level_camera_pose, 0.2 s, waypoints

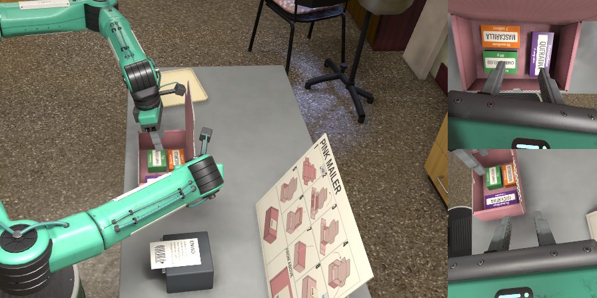R -26 865 892, -9 68 73, 99 1 11, 35. L -133 915 1072, 21 98 -4, 0 -4 -100, 51. Base. Camera 1847, 3 66 75, 100 -5 0
R494716473491568573599501511035 L467729518521598496500496400051 B500500500

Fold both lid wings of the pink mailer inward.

L463724529526596490487493401049
